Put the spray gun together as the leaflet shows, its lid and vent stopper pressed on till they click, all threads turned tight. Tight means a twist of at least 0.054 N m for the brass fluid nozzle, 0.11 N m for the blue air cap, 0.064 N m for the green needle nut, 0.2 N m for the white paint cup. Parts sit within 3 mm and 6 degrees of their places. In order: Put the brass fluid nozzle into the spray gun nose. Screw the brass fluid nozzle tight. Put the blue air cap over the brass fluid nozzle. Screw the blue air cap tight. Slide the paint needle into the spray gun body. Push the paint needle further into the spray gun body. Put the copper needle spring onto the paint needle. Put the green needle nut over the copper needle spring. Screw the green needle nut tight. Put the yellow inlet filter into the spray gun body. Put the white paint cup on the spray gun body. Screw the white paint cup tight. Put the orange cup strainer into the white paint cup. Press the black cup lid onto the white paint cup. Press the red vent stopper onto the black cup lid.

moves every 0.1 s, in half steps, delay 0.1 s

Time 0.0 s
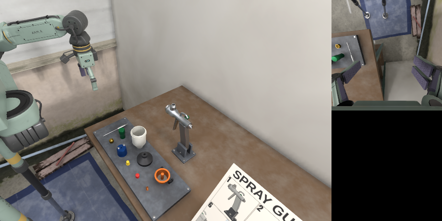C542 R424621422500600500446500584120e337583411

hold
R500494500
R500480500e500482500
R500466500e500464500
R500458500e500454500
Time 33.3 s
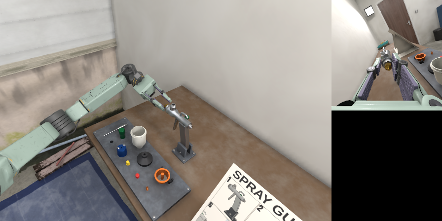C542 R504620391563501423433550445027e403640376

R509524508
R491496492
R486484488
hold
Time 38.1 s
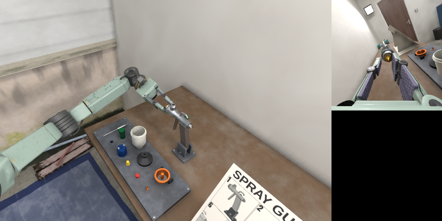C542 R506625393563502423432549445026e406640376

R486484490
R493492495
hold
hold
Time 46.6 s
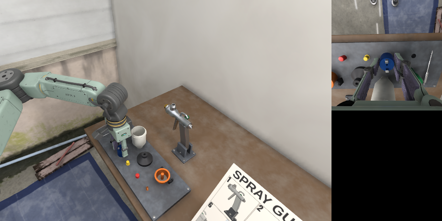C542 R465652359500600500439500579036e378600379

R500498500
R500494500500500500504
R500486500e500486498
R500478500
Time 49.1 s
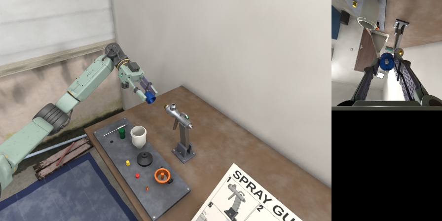C542 R489613396562525425573519566036e399635378

R535550512495502457500
R531532483496500473500
R522512477
hold
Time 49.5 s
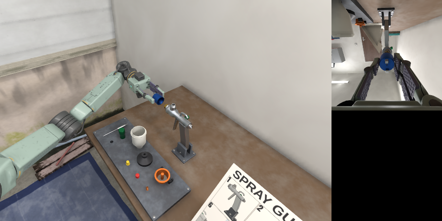C542 R496622401564500423577496563036e409643374

R500500498500500500500
hold
hold
R507502493
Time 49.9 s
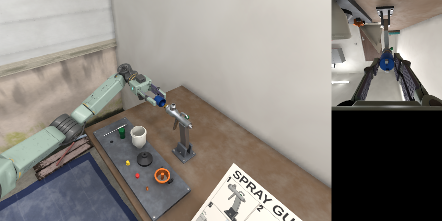C542 R497622399564500423577495564036e409644374

R514502486e498504500
R517502483
R515500482
R515500480
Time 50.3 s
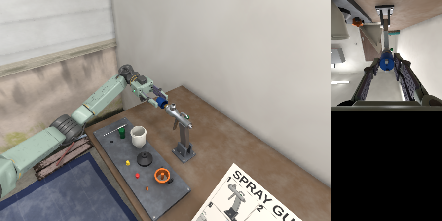C542 R500622397564500423577495563036e409645373

R515500482
R512500486
R508500489
R508500489
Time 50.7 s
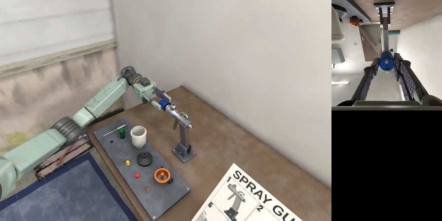C542 R503622393564500423577495563036e410647372

R508500491503500496500
R505500495510500487500
R505500497518500477500
R503500496523500471500
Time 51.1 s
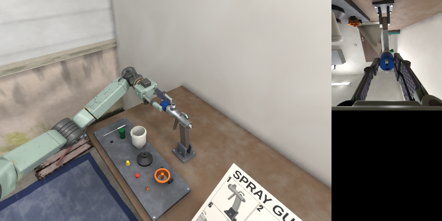C542 R504622392564500423577490563036e410648372

R503500496525500470500
R503500496526500468500e502502498
R502502498523500469500
R502500498523500469500
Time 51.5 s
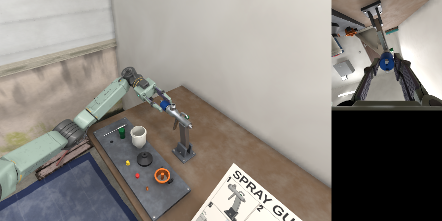C542 R504622392564500423572464559036e411649371

R502502498523500469500
R502500498515500480500
hold
hold
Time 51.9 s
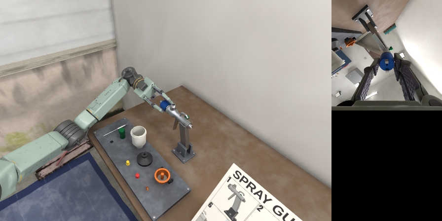C542 R504622392563500423563443552036e412649371

R497500504
R495500505
R495500507
hold
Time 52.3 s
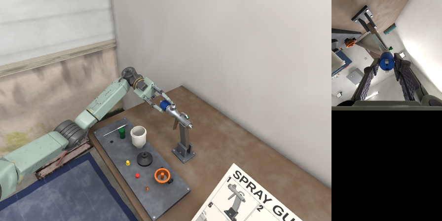C542 R504622392563500423563442552036e412649371

hold
R497500506500500500510
hold
hold
R498500500
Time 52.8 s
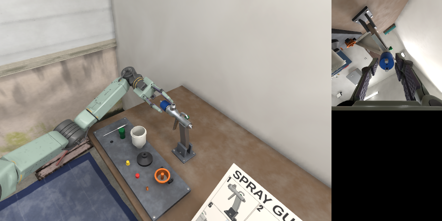C542 R503623393564500423563442552046e412649371

R500500500502498500500
R500502500511490508500
R500502502520484515500
R497502504525478520500e456498509
